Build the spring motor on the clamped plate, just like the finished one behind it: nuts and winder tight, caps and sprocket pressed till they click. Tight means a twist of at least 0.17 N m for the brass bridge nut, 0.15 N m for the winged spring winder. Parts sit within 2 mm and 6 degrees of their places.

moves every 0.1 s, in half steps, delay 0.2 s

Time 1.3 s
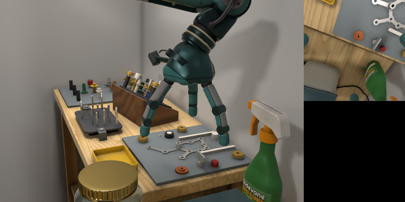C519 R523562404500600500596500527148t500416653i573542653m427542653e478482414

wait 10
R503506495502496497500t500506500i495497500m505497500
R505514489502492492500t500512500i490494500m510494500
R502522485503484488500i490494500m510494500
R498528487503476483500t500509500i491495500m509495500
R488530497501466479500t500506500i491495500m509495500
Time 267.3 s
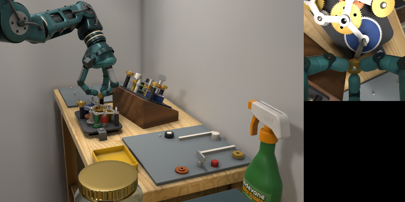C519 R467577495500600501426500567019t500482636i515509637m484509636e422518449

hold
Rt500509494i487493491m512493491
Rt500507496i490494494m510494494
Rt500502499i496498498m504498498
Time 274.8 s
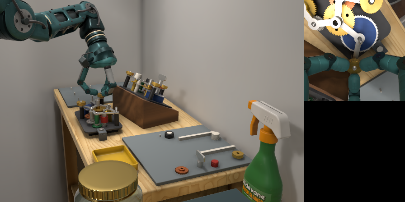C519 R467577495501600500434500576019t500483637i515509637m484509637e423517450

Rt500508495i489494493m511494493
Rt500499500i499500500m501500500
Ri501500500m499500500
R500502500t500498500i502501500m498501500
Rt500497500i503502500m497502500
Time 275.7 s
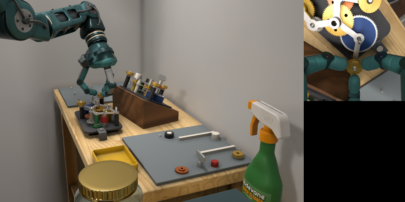C519 R467577495500600500436500577026t500479637i518510637m481511637e423517451

hold
R502476497m500500499
R506452490t500498499i502501499m499501499
R523442467501500498500t500495500i504502500m496502500
R540450443499498497500i504502500
R553466422500496496500
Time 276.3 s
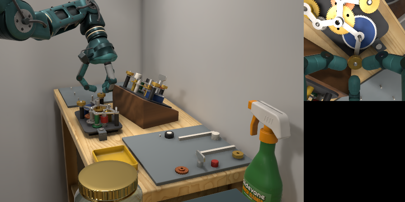C519 R467572494500600500436500577027t500479637i519511637m481511636e423517450

R561484413500496496500t500499500
R564494408500496496500
R564494408500496496500
R566494409500496496500
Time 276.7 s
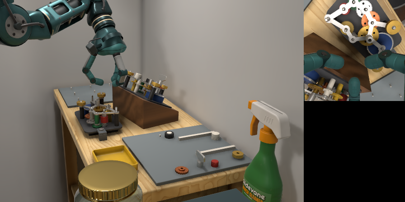C519 R477565480503600501434501575035t500474637i522513637m477513637e423519442

R569494411500496496500
R573494416500496496500
R579492422500496493500
R585492430500496493500
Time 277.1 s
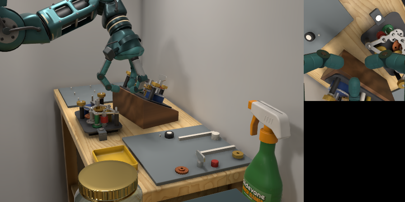C519 R491563461505600502432502573036t500474637i523513637m477513637e424520435

R589494435
R595494441500496496500
R598492448500496493500
R601492454500496493500
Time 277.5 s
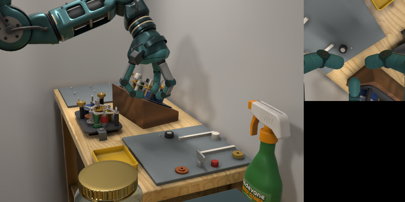C519 R508562446508600503430504571036t500474637i523513637m477513637e431519433

R603492458501496494500
R605492459
R603494463500498496500
R603494463500496493500
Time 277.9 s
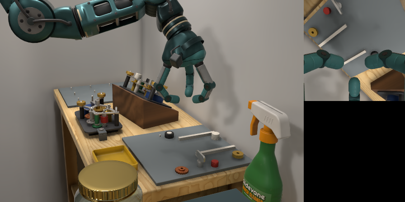C519 R529560435511599504428506569036t500474637i523513637m477513637e445514432

R596496466500496493500
R572510474
R543522487
R517522496
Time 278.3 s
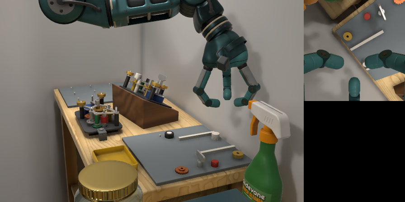C519 R550559427514599504427508568036t500474637i523513637m477513637e463503430

R504508500
hold
hold
hold
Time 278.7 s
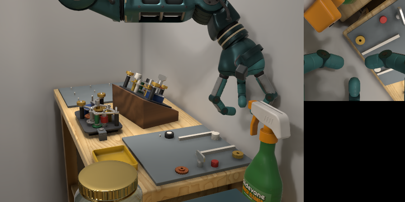C519 R555563425515599504427508567036t500474637i523513637m477513637e469498429

hold
R502504501
R500516500e498520499
R500534500e498540499
R497550501e498552499
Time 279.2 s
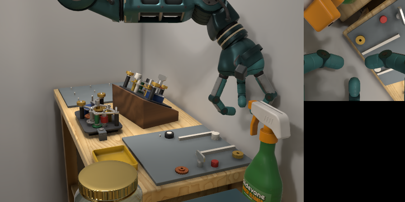C519 R555563425515599504427508567036t500474637i523513637m477513637e468498430

R502554501e500546500
R502556501e500544500
R500550500e500546500
R500542500e498548499
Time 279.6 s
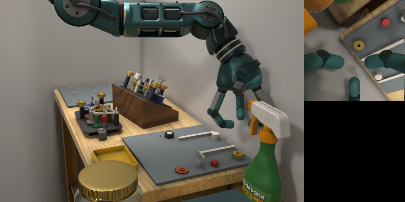C519 R555572425515599504427508567036t500474637i523513637m477513637e468507430

R500530500e496546500
Re497526498
hold
hold
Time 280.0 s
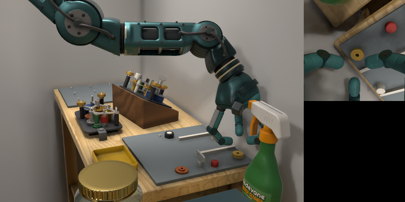C519 R555581425515599504427508567036t500474637i523513637m477513637e468517430

hold
hold
R498518499500498500500t500501500i499499499m501499499
R498536499t500503499i496498498m504498498
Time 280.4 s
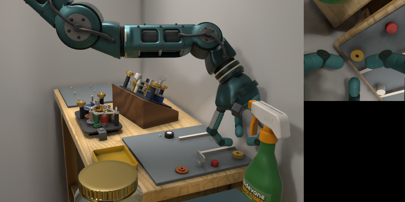C519 R555581425515599504427508567036t500474637i523513637m477513637e468518430

R497544498t500503500i498499500m502499500
R498538499t500501500i499499500m501499500
R497522498t500503498i496498498m503498498
R494508494499500502500t500503500i498499500m503499500
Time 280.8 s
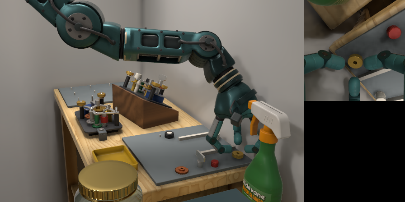C519 R555587425515599504426508567031t500476636i520512636m480512636e469517429

R493500493500500504500t500501500i497498499m503498499
R491498495499500506500i500500501m500500501
R491498495498500508500i499499500m501500500
R491500495496500510500t500503498i496498498m504498498
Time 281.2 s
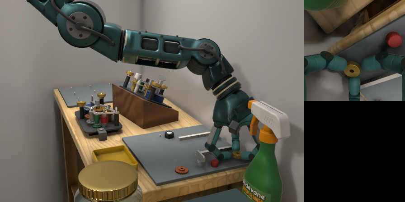C519 R554590424514599504426507567026t500479636i518510636m482511636e470516429

R491498495498500511500t500503499
R490498494498500511500i497498499m503498499
R491498495495500511500
R491500495495500511500t500502499m502499499
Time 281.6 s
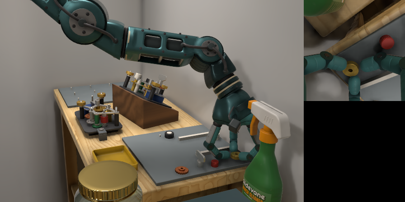C519 R552590423507600502426504567023t500478636i515509634m482510636e471515429

R497500498t500501500m501499499
R500500500t500499500i501501500m500500499
R502500501t500498500i502501500m499501500
Rt500497500i503502500m498501500
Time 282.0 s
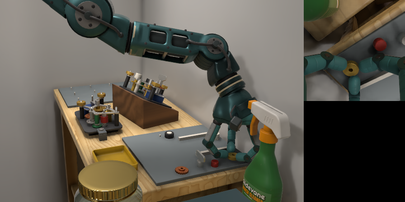C519 R550589422501600500425500567022t500479636i514508634m482510636e474511429

R502500501t500501500i498499502m499500501
Rt500501500i498499502
Rm500500501
Ri496498500
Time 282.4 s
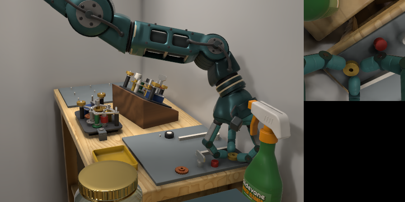C519 R551590422501600500425500567026t500477636i516509635m481511636e475511429

Ri496498500
Ri496498500
Ri496498500
Ri496498500
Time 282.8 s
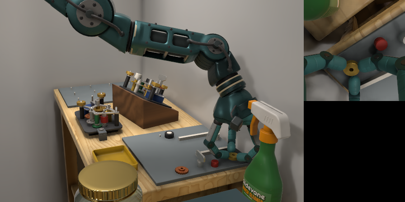C519 R551590422501600500425500567022t500478636i512507636m481511637e475511430

Rt500502500i498499499m503498499
Rt500504499i497498497m505497497
Ri498499497
Rt500504498m505497497
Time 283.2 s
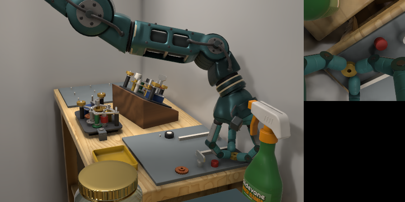C519 R551589422501600500425500567019t500478636i509505637m481511637e475511430

Rt500505497i497498498m506497496
Rm506496496
hold
R500498500e504490500
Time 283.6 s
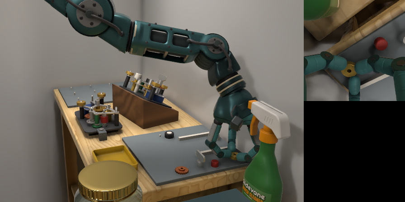C519 R551589422501600500425500567018t500479637i508505635m481511637e475511430

R500488500e504480500
R500472500e503468499
R500456500e500460500
R498444499e497458501
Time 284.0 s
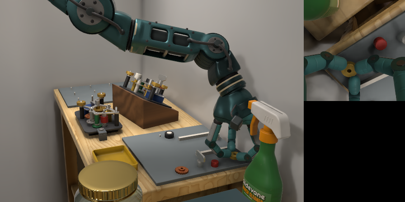C519 R551589422500600500425500567018t500479637i508505635m481511637e475509430

R500440500e496458500
R500444500e497458501
R500454500e500454500
R498456499i498499499m506496496e500454500
